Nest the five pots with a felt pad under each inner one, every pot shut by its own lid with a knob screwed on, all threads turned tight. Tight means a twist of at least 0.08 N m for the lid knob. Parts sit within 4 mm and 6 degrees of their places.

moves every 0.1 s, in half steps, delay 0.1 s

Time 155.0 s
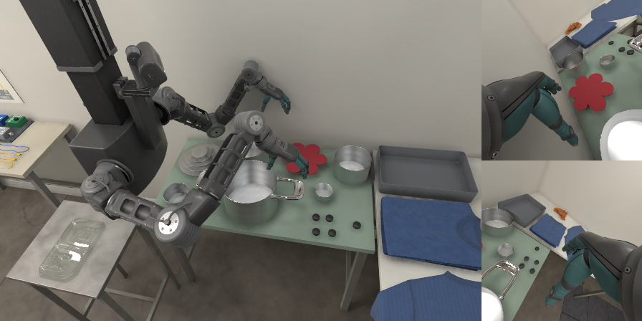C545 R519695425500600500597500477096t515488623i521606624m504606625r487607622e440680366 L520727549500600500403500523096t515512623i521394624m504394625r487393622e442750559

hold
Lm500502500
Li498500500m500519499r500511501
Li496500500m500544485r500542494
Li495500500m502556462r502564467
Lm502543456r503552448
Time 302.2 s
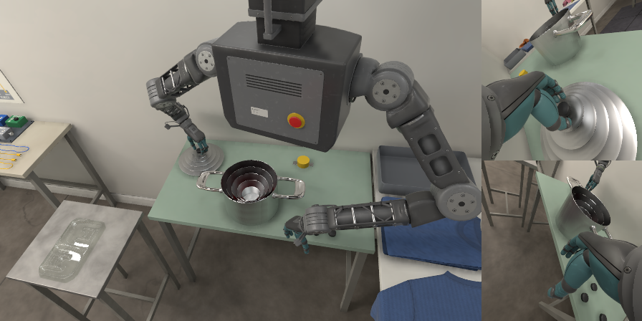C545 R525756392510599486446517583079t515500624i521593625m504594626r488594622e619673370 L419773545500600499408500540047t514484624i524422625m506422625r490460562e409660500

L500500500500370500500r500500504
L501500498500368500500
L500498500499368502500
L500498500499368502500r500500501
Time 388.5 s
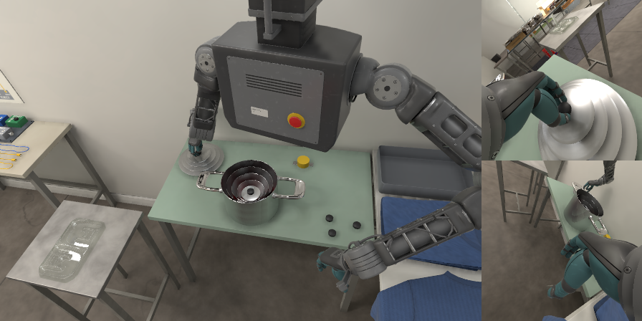C545 R546741352510599486446517583079t515500624i521593625m504594626r488594622e634649362 L418777544500600500549500587024t516472624i524433625m506433624r490460564e445692485

Lt503469487i498518494m499517493r500500497
Lt503470488m499518493r500500497
hold
L500500500r500500497
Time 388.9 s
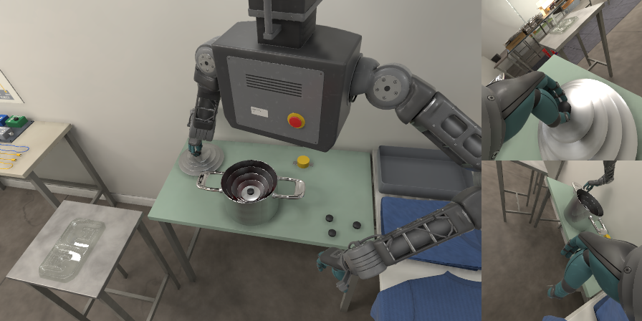C545 R546741352510599486446517583079t515500624i521593625m504594626r488594622e634649362 L418777544500600500549500587022t516471624i525434625m505434624r490460561e445692485

L500502500
hold
L500504500500508500500t503469487r500499498
L500504500500548500500
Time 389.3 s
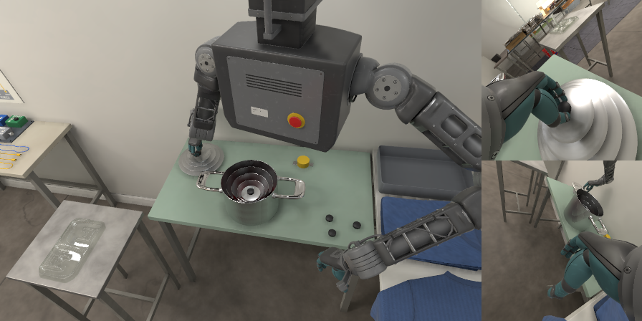C545 R546741352510599486446517583079t515500624i521593625m504594626r488594622e634649362 L418777544500600500550500587022t516471624i525434625m505434624r490459558e445692485

L500506500500596500500
L503506497500624500500m500516494r500499499e428474418
L503506497501630498500
L503506497501632498500t499468487m501514494r500499499
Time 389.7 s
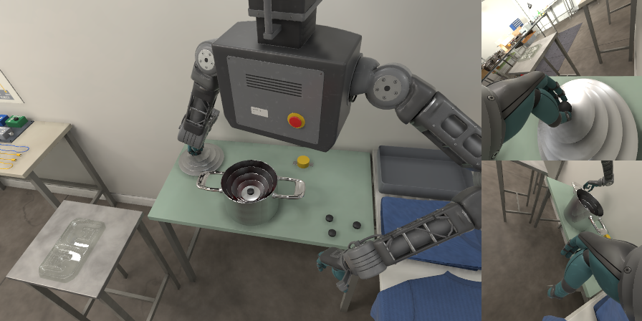C545 R546741352510599486446517583079t515500624i521593625m504594626r488594622e634649362 L417777545499600500595501531022t519472624i525434625m505435624r490458557e433687471

L504506495499632497500e400430445
L506506494498632499500
L504506495501632498500t497468487r500499500e401406489
L504506493501632498500
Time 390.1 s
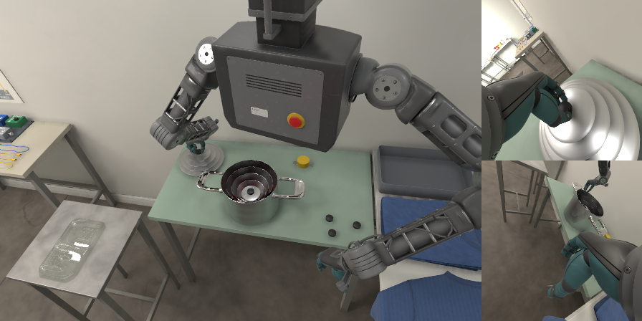C545 R546741352510599486446517583079t515500624i521593625m504594626r488594622e634649362 L417777546499600500583501445022t519472624i525434625m506435624r490457556e414672463

L502506492499632497500
L502506494499632497500e442424536
L502506494499632497500
L502506494499632497500
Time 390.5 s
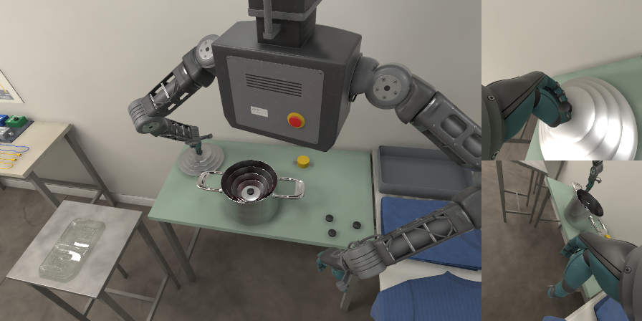C545 R545741352510599486446517583079t515500624i521593625m504594626r488594622e634649362 L417777546499600501509501400022t518472624i525434625m506435624r490457556e402657469

L500506494501632498500t497468487i496517495
L499506496501632498500
L497506495499632497500
L497506497498632499500
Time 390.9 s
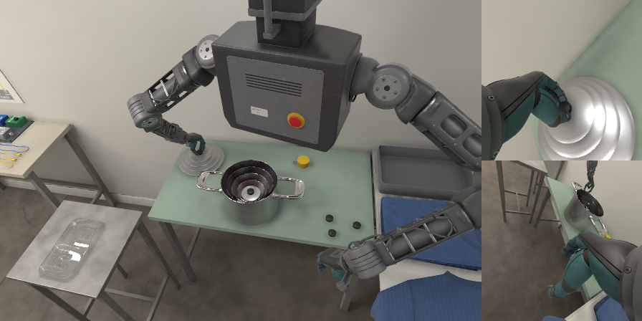C545 R545741352510599486446517583079t515500624i521593625m504594626r488594622e634649362 L418777545500600501428501431023t517472624i524434625m506434625r490457556e403658476

L497506497500632500500
L499506496500632500500
L499506497500632500500
L498508499498632499500
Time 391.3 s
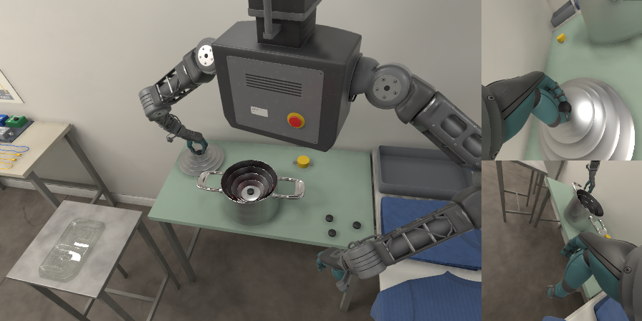C545 R545741352510599486446517583079t515500624i521593625m504594626r488594622e634649362 L417777545500600501401500513023t517471624i524434625m506434625r490457556e409663495

L498508499498634499500
L499508497499634502500t497469487e551520563
L499510497499624502500e537512541
L499510497499582502500e521506526
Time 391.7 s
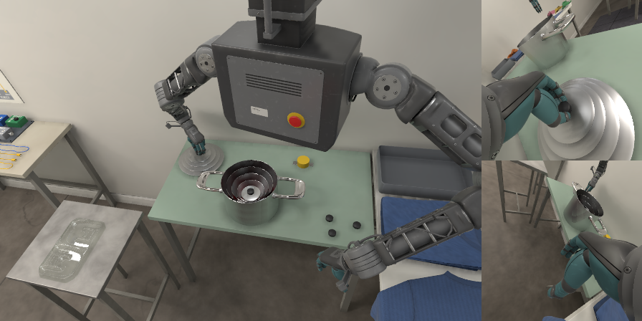C545 R546741352510599486446517583079t515500624i521593625m504594626r488594622e634649362 L417777546500600500447500585023t517471624i524434625m506434625r490457556e418666508

L501508498500536500500
hold
hold
hold
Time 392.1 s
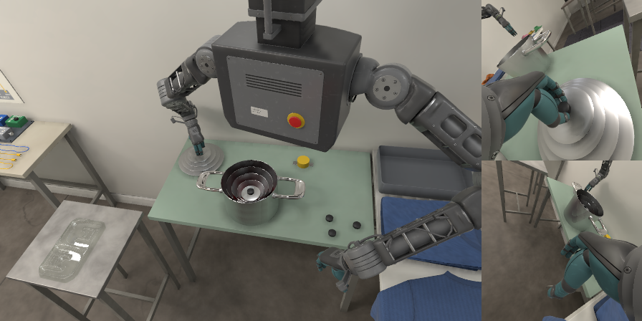C545 R545741352510599486446517583079t515500624i521593625m504594626r488594622e634649362 L417777546500600500461500592023t515472624i524434625m506434625r490457556e418665510

L501494496
L502480494t500470488i498515495
L506460489500498500500t502471489
L514444483500494500500t506473490
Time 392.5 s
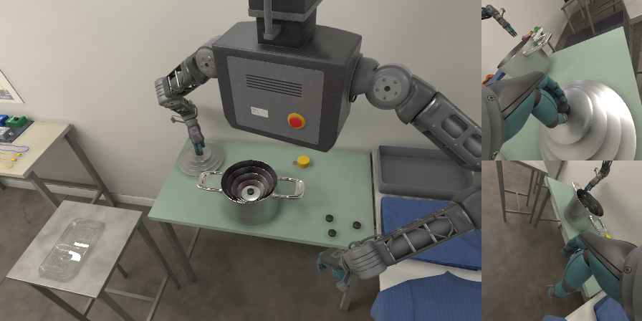C545 R546741352510599486446517583079t515500624i521593625m504594626r488594622e634649362 L418773545500600500461500592022t509471623i524435625m507432625r490457556e414661508

L530430459500486500500
L550422436500478500500
L563420421498474499500t507472490i497513496
L568424419498472499500t508473490e478356548
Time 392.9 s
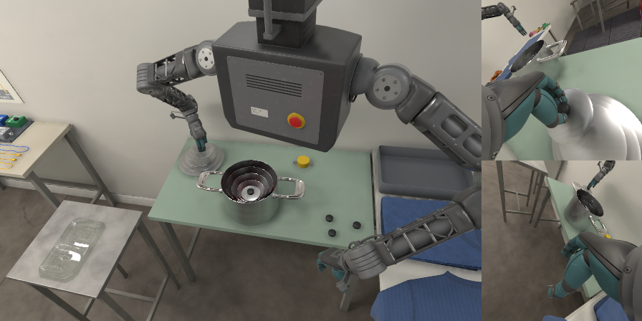C545 R546741352510599486446517583079t515500624i521593625m504594626r488594622e634649362 L426759534499600501450499586022t510471623i524435625m507432625r490457556e401640507

L571426416497470497500e512346580
L572426412498468499500i498514495e542354593
L571432409498468499500e546386572
L574444406497468501500
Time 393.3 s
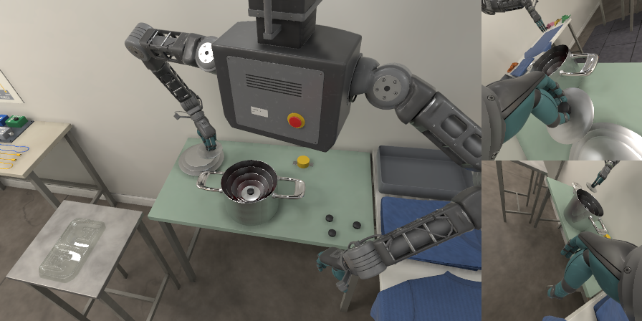C545 R546741352510599486446517583079t515500624i521593625m504594626r488594622e634649362 L441745517500600500433499575023t514472624i524435625m507433625r490457556e407612522

L577460405498466499500
L581474404500464500500
L582486400500464500500
L585492399500466500500
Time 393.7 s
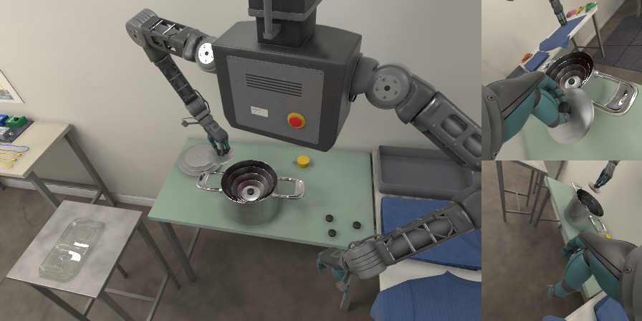C545 R546741352510599486446517583079t515500624i521593625m504594626r488594622e634649362 L457739498499600500417499556023t514472624i524435625m507433625r490457556e407609523

L585496399500466500500t505472489
L586498402500464500500
L584508403498466499500
L579522410501468498500
